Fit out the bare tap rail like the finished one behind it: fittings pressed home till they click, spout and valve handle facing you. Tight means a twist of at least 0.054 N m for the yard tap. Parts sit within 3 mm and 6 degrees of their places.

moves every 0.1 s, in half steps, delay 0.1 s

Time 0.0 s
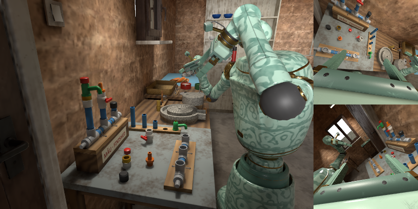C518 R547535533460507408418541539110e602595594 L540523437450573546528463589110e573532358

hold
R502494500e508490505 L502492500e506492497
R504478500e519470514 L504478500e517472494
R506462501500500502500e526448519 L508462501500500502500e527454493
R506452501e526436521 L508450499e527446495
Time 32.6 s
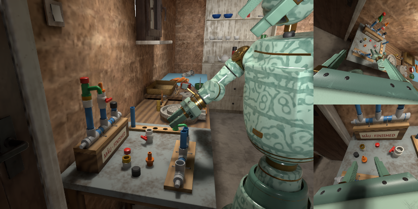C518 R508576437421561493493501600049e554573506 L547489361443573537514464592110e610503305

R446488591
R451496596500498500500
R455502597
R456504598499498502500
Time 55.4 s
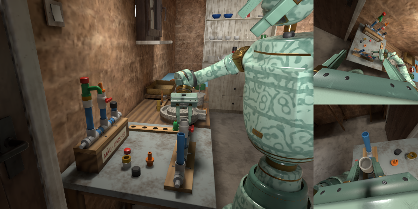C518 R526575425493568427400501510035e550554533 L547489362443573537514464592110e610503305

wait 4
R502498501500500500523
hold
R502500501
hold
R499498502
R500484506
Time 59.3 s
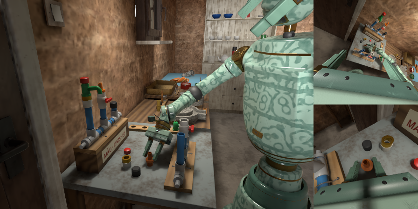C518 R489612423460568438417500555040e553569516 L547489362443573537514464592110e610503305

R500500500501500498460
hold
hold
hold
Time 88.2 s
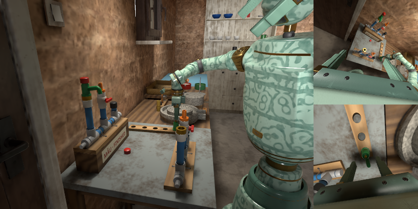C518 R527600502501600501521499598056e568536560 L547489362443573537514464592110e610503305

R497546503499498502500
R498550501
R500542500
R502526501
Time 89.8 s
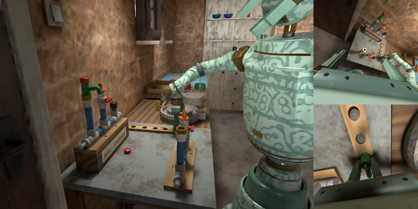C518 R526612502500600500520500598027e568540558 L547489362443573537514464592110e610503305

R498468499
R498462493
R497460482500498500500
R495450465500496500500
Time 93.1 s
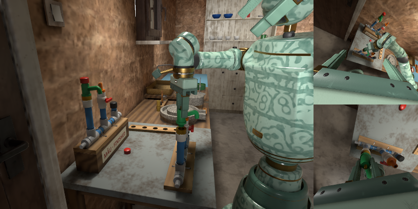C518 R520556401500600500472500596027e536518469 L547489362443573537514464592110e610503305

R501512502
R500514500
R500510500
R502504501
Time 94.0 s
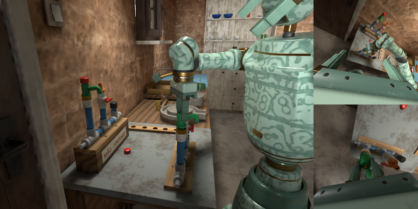C518 R520559401500600500472500596027e535520470 L547489361443573537514464592110e610503305

R501504502
R501504502500504500500
R500502500500530500500
R500504500502560501500
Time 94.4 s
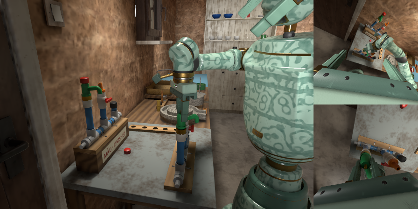C518 R520560401500600500481500598027e535520470 L547489362443573537514464592110e610503305

R499504502502584501500
R499504502502600501500
R499504502502608501500
R499502504502608501500
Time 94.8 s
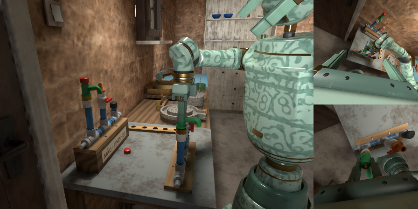C518 R520560400500600499550500586027e535514471 L547489361443573537514464592110e610503305

R499504504502606501500
R499504504502606501500
R501504504502608499500
R501504504504608499500
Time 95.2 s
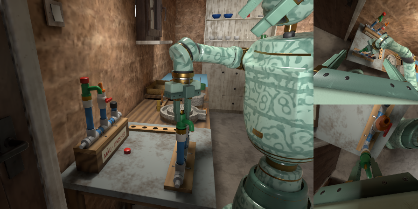C518 R519560400500600499597500523027e536507471 L547489361443573537514464592110e610503305

R501504504504606499500
R503504505502606499500
R503504505502608499500
R503506505502606499500
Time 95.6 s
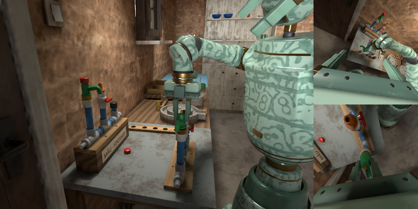C518 R519560400500600499584500445027e538500471 L547489361443573537514464592110e610503305

R503504503502606499500
R503504503502606499500
R505504504502606499500
R505506504502608499500
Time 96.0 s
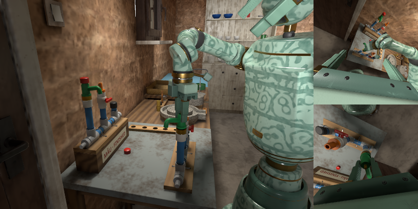C518 R519560401499600499518499402027e540493469 L547489362443573537514464592110e610503305

R506504502502606499500
R506504502502606499500
R504506501501606498500
R504504501501604498500
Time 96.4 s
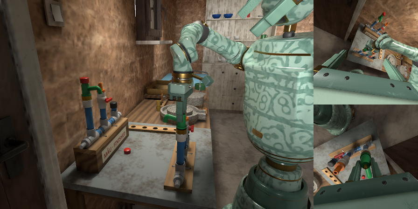C518 R519560401499600500442499419027e544487466 L547489362443573537514464592110e610503305

R504504499501594498500
R504504499501576498500
R504504499501544498500
hold
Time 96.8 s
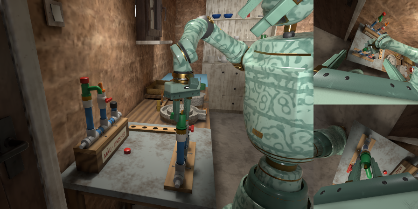C518 R519561401499600500408500461027e547484464 L547489362443573537514464592110e610503305

hold
R500500500500500500518
hold
hold
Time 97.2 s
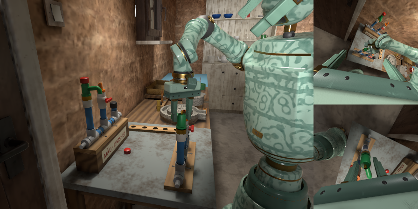C518 R519561401499600500407499462045e547484463 L547489361443573537514464592110e610503305

hold
R502496501500498500500
R504480501501484498500e491506510
R504468499501464498500e480518519
R500476500500438500500e476528520
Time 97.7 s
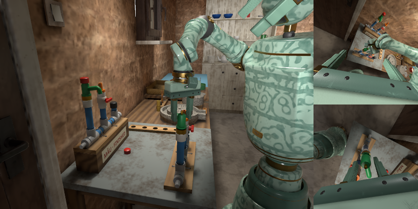C518 R520558401500600501411500454045e545485466 L547489361443573537514464592110e610503305

R499492502500414500500
R500500500498404499500
R502500501500402500500
R502500501500402500500
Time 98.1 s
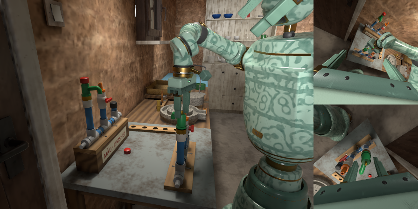C518 R519556401500600500457500410045e541492469 L547489361443573537514464592110e610503305

R502500501501402498500
R500500500501402498500
R500500500500402500500
R502500501500402500500
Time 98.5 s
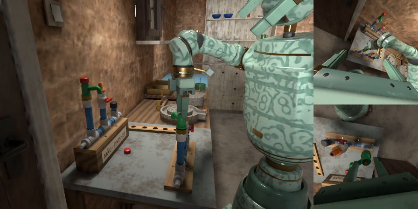C518 R519556401500600500531500405045e538500470 L547489361443573537514464592110e610503305

R504500501498402499500
R501500502498404499500
R499500502500402500500
R500500500500402500500
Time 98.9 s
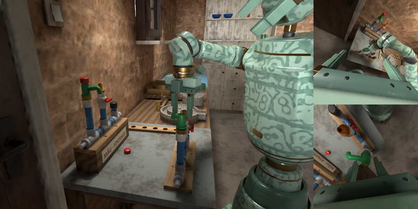C518 R519556401501600500588500452045e536507471 L547489362443573537514464592110e610503305

R502500499500402500500
R502500501500402500500
R502502501500406500500
R502516501500428500500
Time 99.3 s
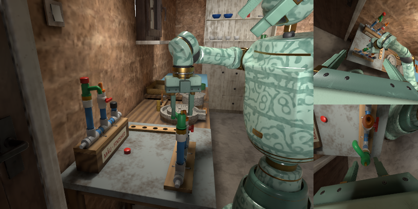C518 R519556401501600500597499525045e536513470 L547489362443573537514464592110e610503305

R502530501500454500500
R502524501498476499500
hold
hold
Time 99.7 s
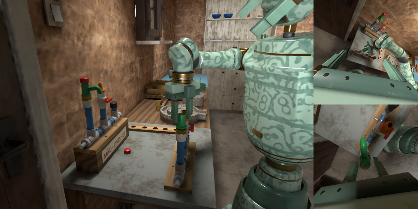C518 R519561401501600500584499554045e535518470 L547489361443573537514464592110e610503305

R502498501499502502460
R500500500500500500460
R499500502500500500460
R502500501500500500490
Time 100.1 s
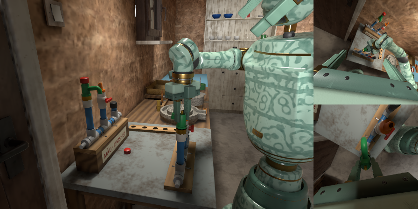C518 R519561401500600500584500554028e535518470 L547489361443573537514464592110e610503305

R502500501502506501490
R502500501502532501490
R501500502500560500500
R501500502500584500500
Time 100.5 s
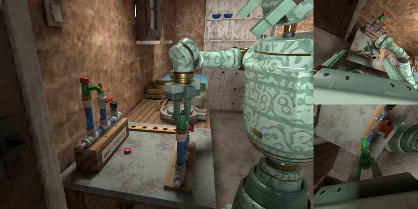C518 R519561401500600500592500538028e535516471 L547489361443573537514464592110e610503305

R502500501502596501500
R502500501502600501500
R499500502502602501500
R499500502502602499500
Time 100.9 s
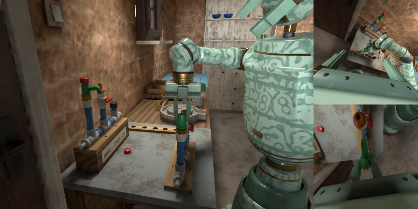C518 R520561401500600500594500467028e536509471 L547489362443573537514464592110e610503305

R501500502502602501500
R501500502502604501500
R499500502502602501500
R499500502502600501500
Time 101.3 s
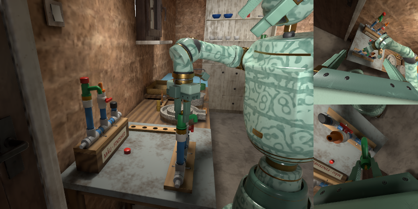C518 R520561401500600499542499409027e537502471 L547489361443573537514464592110e610503305

R501498502502602501500
R501498502502602501500
R501498502502602499500
R501498502502602499500
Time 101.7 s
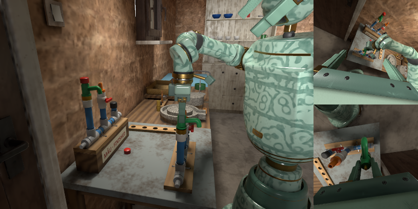C518 R519561401500600499466499406027e539495470 L547489361443573537514464592110e610503305

R501498502502600499500
R501498502502590499500
R501498502502572501500
R501498502502542501500
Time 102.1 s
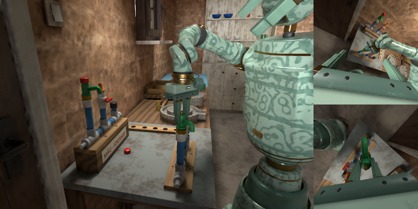C518 R519561401500600499413500451027e542490467 L547489361443573537514464592110e610503305

hold
hold
R501498502502500499518
hold
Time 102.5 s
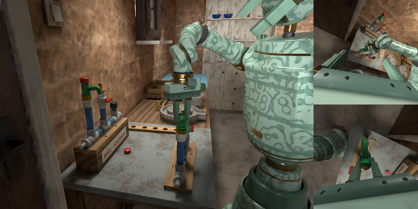C518 R519561401500600499407500462027e543489467 L547489361443573537514464592110e610503305

hold
hold
R502496501500496500500
R502482501500482500500
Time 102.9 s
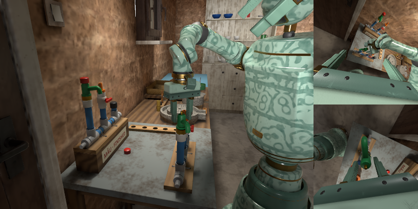C518 R519561401501600500407501462045e543489467 L547489362443573537514464592110e610503305

R502468501500464500500
R500474500500434500500
R500490500500406500500e490518508
R502500501500394500500
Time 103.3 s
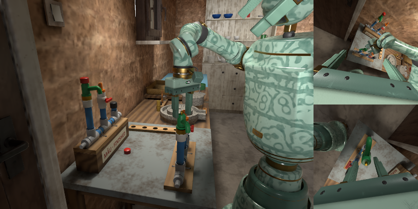C518 R519556401500600500429500430045e541491468 L547489362443573537514464592110e610503305

R502500501500392500500
R502500501500392500500
R500500500498392499500
R502500501498392499500
